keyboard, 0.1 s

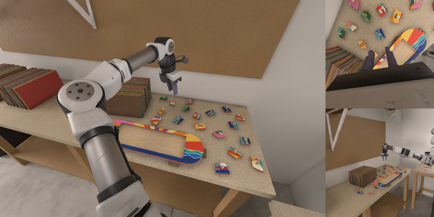R 51 361 596, 21 97 14, 57 0 -82, 32. Base. Head 11 39. Camera 607, 0 63 78, 100 0 0

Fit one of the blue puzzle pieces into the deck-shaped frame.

> d18 f2 w17 i1 q9 l1
